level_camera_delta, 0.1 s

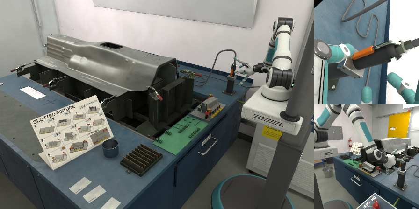R 674 762 1869, -56 41 72, 79 0 62, 68, tips 0 -42 147, 113 -37 129, 25 34 147, -25 34 147, -111 -36 131. Base. Camera 996, 0 50 87, 100 0 0

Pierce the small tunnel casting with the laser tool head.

R492513526501502500500t500501500i500500500m500500500r500500500l499499499 B500500500
